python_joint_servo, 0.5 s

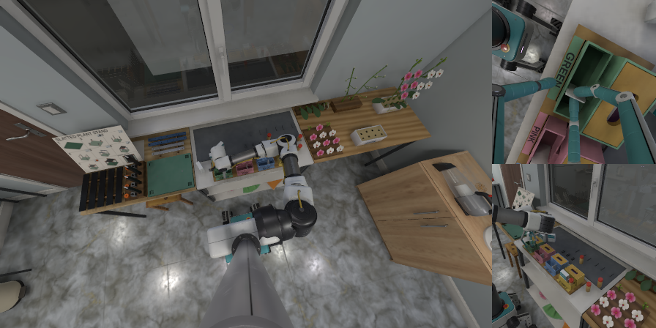R joints 69 20 -101 110 66 -81 98, 433 46 816, -2 0 -100, 100 -6 -2, 22, tips 0 -38 199, 5 3 199, -7 4 199. Torso joints 430. Base. Camera 37 -17 1929, 35 -8 -93, -22 -97 0
arm.servo_j([1.206, 0.352, -1.756, 1.929, 1.147, -1.419, 1.707])
arm.gripper.move(0.022)
arm.move_thumb(0.000, -0.038, 0.199)
arm.move_index(0.005, 0.003, 0.199)
arm.move_middle(-0.007, 0.004, 0.199)
torso.move(0.430)
base.move(0.000, 0.000, 0.000)

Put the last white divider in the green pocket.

arm.servo_j([1.205, 0.353, -1.757, 1.929, 1.146, -1.418, 1.706])
arm.gripper.move(0.032)
arm.move_index(0.012, 0.007, 0.199)
arm.move_middle(-0.012, 0.007, 0.199)
